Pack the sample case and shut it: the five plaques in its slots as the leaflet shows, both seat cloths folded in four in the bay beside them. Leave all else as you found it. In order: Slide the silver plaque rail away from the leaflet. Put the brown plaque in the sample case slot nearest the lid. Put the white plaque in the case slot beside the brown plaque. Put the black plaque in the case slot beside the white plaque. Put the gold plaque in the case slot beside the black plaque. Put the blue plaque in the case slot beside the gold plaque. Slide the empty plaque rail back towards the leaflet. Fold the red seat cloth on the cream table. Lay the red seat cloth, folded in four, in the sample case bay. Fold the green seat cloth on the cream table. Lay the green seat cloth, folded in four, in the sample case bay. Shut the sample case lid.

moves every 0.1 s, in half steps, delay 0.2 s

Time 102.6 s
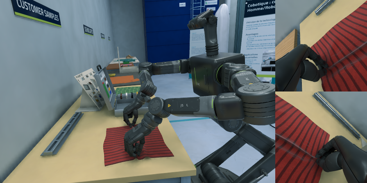C515 R488605469498600499401498490000t514540624i523551625m503549624r490540563l479540557e515542550 L494605404498600500600502509000t515466625i526454624m507451625r490460563l479461557e583542361

R507400499i497487494l500500498e503444500 L507400505t503480491r500500497l500500498
R507398499r500500497l500501498e504448499 L505398506l500500498
R501402501500502500500l500501498e506450500 L495400507500502500500i496508496r500499497l500500498e496466504
R493406507500506500500r499501498l500501498e507452499 L481406509500506500500l500499498e484464509
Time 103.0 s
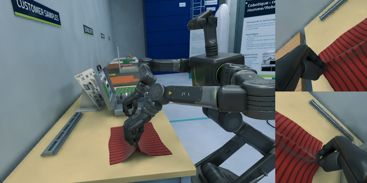C515 R488589469498600500400498490000t514540623i522552626m503549624r491540559l479540554e515533551 L494589404498600500600502510000t514459623i523457623m502453624r491460559l479460554e585538360

R481418512500512500500i499486494e507460496 L457416515499512499500
R468436518500518500500l500501499e506470495 L428436525499518499500r499499499l500499499
R458454522500524500500r500501499e505478493 L404452530500524500500l500499499
R451468526500526500500 L391466534500526500500r499498499
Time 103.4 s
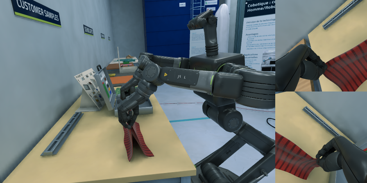C515 R486572470498600500400498496000t514540623i522551626m503549624r490541557l478541552e516524552 L489572405498600500600502504000t514459623i523457623m502453624r491459557l479459552e582532362

R451474526500526500500r500502499 L391474534500526500500
R452474527500526500500 L391476534499526501500
R452476527500528500500 L391476534500528503500
R452476527500528500500 L389476532500528503500
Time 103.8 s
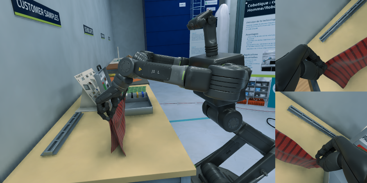C515 R476566475498600500401498513000t514540623i523551625m503549624r490542556l478542551e517521550 L468566412499600500599501487000t514459623i523457623m502453624r490457556l478458551e564528372

R456480523501524501500 L402480529500524503500
R468484518500518503500 L427486523500518503500
R482490513500512503500 L457490515499510501500
R493492507
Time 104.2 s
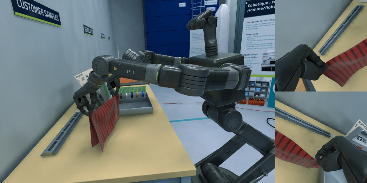C515 R467562480499600501405498530000t514540623i523551625m503549624r490543556l478542551e517520548 L447562418499600501595502469000t514459623i523457623m502453624r490457556l478458551e546528389

hold
L503498500
L501500501501500501500
hold
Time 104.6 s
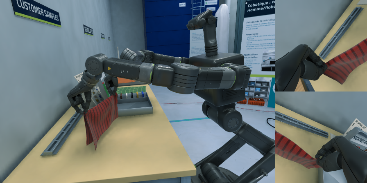C515 R465561481498600501406498534000t514540623i523551625m503549624r490543556l478542551e517519547 L443561419498600500594502467000t514459623i523457623m502453624r490457556l478458551e541528396

hold
hold
hold
hold
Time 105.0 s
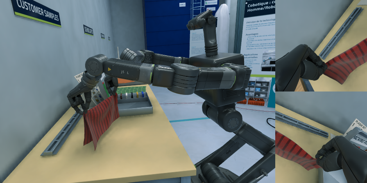C515 R465561481498600501406498534000t514540623i523551625m503549624r490543556l478542551e517519547 L443561419498600501594502467000t514459623i523457623m502453624r490457556l478458551e542528396

R503498503 L504498502
hold
hold
hold
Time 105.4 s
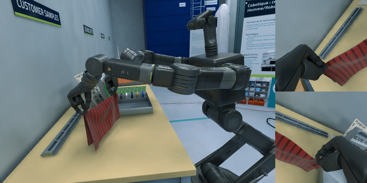C515 R465561481498600501406497534000t514540623i523551625m503549624r490543556l478542551e517519547 L443561419498600501594502467000t514459623i523457623m502453624r490457556l478458551e542528396

hold
hold
hold
hold
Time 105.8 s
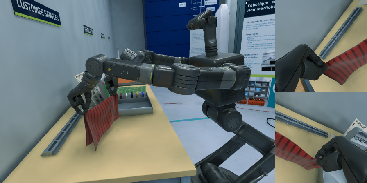C515 R465561481498600501406498534000t514540623i523551625m503549624r490543556l478542551e517519547 L443561419498600501594502467000t514459623i523457623m502453624r490457556l478458551e542528396

hold
hold
hold
hold
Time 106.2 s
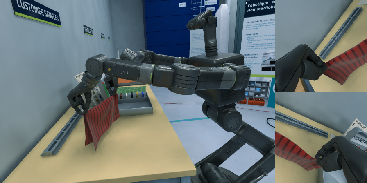C515 R465561481498600501406498534000t514540623i523551625m503549624r490543556l478542551e517519547 L443561419498600501594502467000t514459623i523457623m502453624r490457556l478458551e542528396

hold
hold
hold
hold
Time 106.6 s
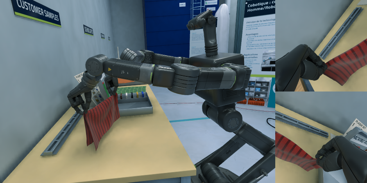C515 R465561481498600501406498534000t514540623i523551625m503549624r490543556l478542551e517519547 L443561419498600501594502467000t514459623i523457623m502453624r490457556l478458551e542528396

hold
hold
hold
hold
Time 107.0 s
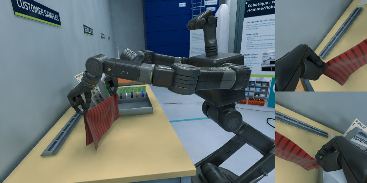C515 R465561481498600501406498534000t514540623i523551625m503549624r490543556l478542551e517519547 L443561419498600501594502467000t514459623i523457623m502453624r490457556l478458551e542528396

hold
hold
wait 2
R514514498 L514512498e506502486
R526530493 L527530494e519510467
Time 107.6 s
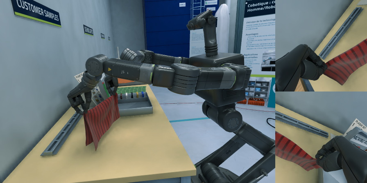C515 R465561481498600501406498534000t514540623i523551625m503549624r490543556l478542551e517519547 L443561419498600501594502467000t514459623i523457623m502453624r490457556l478458551e542528396

R539548489 L539546489
R545552487e496520498 L546552485
R553556484e496518493 L555554483
R559552482 L562554482500500503500
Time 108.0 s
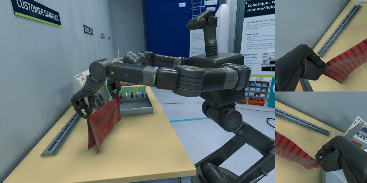C515 R469566479497600501406497534000t514540623i523551625m503549624r490543556l478542551e517521547 L447567418498600501594502467000t514458623i523457623m502453624r490457556l478458551e545530390

R565554482501500501500 L565552482
R566552481 L566550481501500501500
R566550481500500503500 L566550481501500501500
R566550481501500501500 L566550481503500503500
